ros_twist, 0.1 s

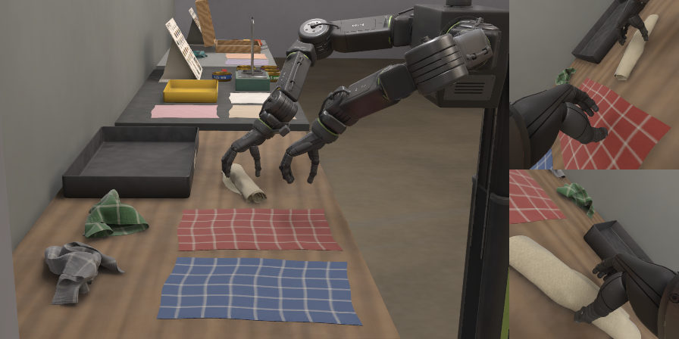R 578 -56 39, 5 1 -100, 98 19 5, 69, tips 12 -2 105, 18 80 106, 3 80 106, -11 80 102, -23 80 90. L 449 201 101, 0 0 -100, -96 26 0, 30, tips 13 -18 105, 17 -61 105, 3 -60 105, -11 -61 102, -23 -62 91. Base. Camera 617 1782 570, -4 -96 -27, -100 3 1

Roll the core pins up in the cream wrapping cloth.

right_twist: {linear: {x: 0.000, y: 0.000, z: 0.000}, angular: {x: 0.00, y: 0.00, z: 0.00}}
right_gripper: {position: 0.069}
right_thumb: {thumb_x: 0.000, thumb_y: 0.000, thumb_z: 0.000}
right_index: {index_x: 0.000, index_y: 0.000, index_z: 0.000}
right_middle: {middle_x: 0.000, middle_y: 0.000, middle_z: 0.000}
right_ring: {ring_x: 0.000, ring_y: 0.000, ring_z: 0.000}
right_little: {little_x: 0.000, little_y: 0.000, little_z: 0.000}
left_twist: {linear: {x: 0.000, y: 0.000, z: 0.000}, angular: {x: 0.00, y: 0.00, z: 0.00}}
left_gripper: {position: 0.029}
left_thumb: {thumb_x: 0.000, thumb_y: 0.000, thumb_z: 0.000}
left_index: {index_x: 0.000, index_y: 0.000, index_z: 0.000}
left_middle: {middle_x: 0.000, middle_y: 0.000, middle_z: 0.000}
left_ring: {ring_x: 0.000, ring_y: 0.000, ring_z: 0.000}
left_little: {little_x: 0.000, little_y: 0.000, little_z: 0.000}
cmd_vel: {linear: {x: 0.000, y: 0.000}, angular: {z: 0.00}}
